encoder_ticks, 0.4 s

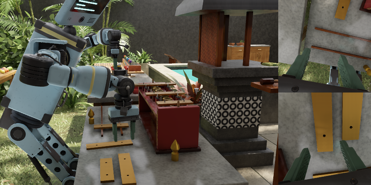R joints 111 95 -98 114 85 -76 99, 353 -516 105, 0 1 -100, -99 -16 0, 58. L joints 141 66 -96 131 107 -95 -115, 369 279 286, 1 -1 -100, 0 -100 1, 54. Torso joints 401. Base. Camera 273 -1517 506, 14 97 -22, 99 -14 -1
3309,3134,928,3343,3016,1182,3178,58,3653,2804,953,3539,3270,967,740,54,401,0,0,2048

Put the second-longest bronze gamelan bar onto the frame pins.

3265,3121,897,3262,3011,1262,3224,58,3652,2881,962,3586,3269,944,714,54,402,0,0,2048
